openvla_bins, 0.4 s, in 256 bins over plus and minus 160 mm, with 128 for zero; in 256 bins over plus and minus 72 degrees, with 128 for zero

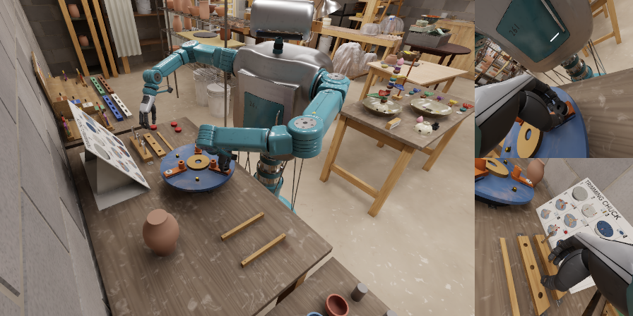R -420 -163 1163, -3 79 61, -30 58 -76, 35, tips 15 22 124, 24 72 125, 6 71 126. L -51 30 922, -5 77 64, -29 60 -74, 18, tips 14 -31 123, 24 -67 126, 5 -59 124. Base. Camera 706, 3 -79 -61

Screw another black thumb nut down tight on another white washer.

128 128 128 128 128 128 92 128 128 128 128 128 128 128 128 128 132 126 121 126 117 117 55 125 145 134 130 113 132 128 119 132 128 128 128
